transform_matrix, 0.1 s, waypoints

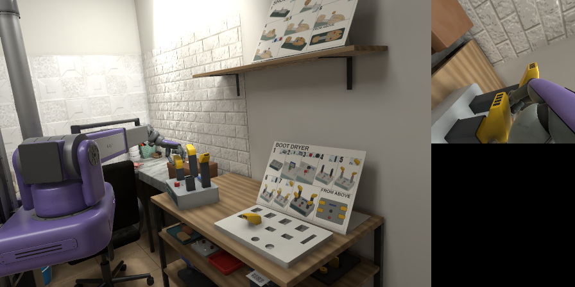R 445 684 174, 17 -41 -90, 98 14 12, 36, tips 15 20 122, 24 70 123, 6 70 123, -8 29 64, -17 31 57. Camera 237 -778 529, 27 94 -19, 95 -29 -9
matrix: -0.074 0.983 0.167 0.445 0.904 0.137 -0.406 0.684 -0.422 0.121 -0.899 0.174; gripper: 0.036; thumb: 0.015 0.020 0.122; index: 0.024 0.070 0.123; middle: 0.006 0.070 0.123; ring: -0.008 0.029 0.064; little: -0.017 0.031 0.057

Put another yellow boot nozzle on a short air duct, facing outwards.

matrix: -0.072 0.984 0.165 0.446 0.905 0.134 -0.404 0.684 -0.420 0.120 -0.900 0.172; gripper: 0.021; thumb: 0.016 0.033 0.118; index: 0.023 0.064 0.122; middle: 0.006 0.063 0.120; ring: -0.008 0.029 0.063; little: -0.016 0.031 0.057
